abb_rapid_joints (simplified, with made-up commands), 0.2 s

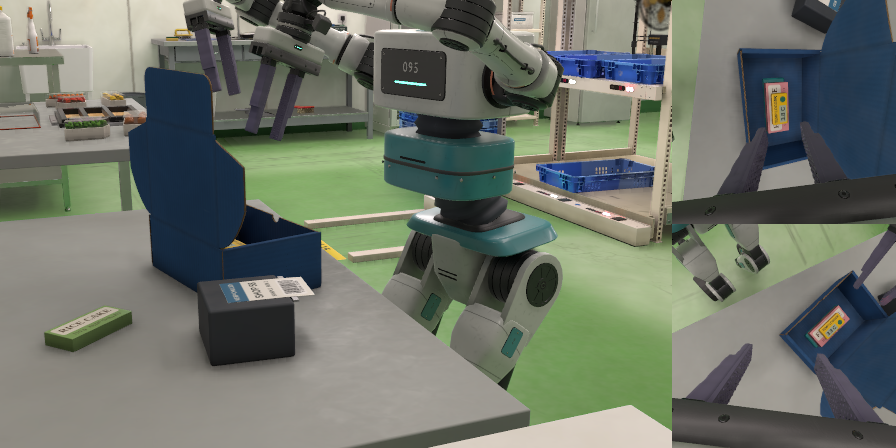R joints 123 36 -101 76 -52 96 -88, 489 -162 320, -4 29 -96, 76 63 15, 86. L joints 113 21 -89 90 94 -91 -13, 523 53 264, 34 -2 -94, 93 13 33, 46. Torso joints 297. Base. Camera 1236 1295 473, -55 -79 -26, -82 57 0
T_ROB_R: MoveAbsJ [123.3,36.1,-100.7,75.6,-51.6,96.3,-87.7], v10, fine, tool0;
T_ROB_R: g_MoveTo 86.4;
T_ROB_L: MoveAbsJ [113.1,20.8,-89.2,90.1,93.6,-90.7,-13.1], v10, fine, tool0;
T_ROB_L: g_MoveTo 45.8;
Set_torso [297.2];
Set_base [0.0,0.0,0.0];

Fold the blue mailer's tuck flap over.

T_ROB_R: MoveAbsJ [120.4,35.3,-101.6,69.3,-51.4,92.7,-81.2], v200, fine, tool0;
T_ROB_R: g_MoveTo 78.4;
T_ROB_L: MoveAbsJ [113.7,23.6,-87.4,89.7,91.7,-88.6,-17.8], v200, fine, tool0;
